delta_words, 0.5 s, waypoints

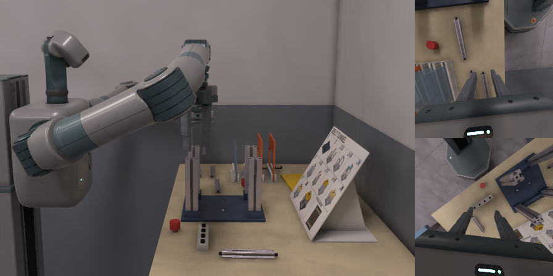R -31 303 1414, 0 100 0, 69 0 73, 64. L -39 461 2012, 0 100 -1, -100 0 -4, 42. Base. Camera 580, 0 20 98, 100 0 0

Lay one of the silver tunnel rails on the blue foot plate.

R right 0 L right 3 down 74 away 92 tipaway 1 ccw 1 B500500500
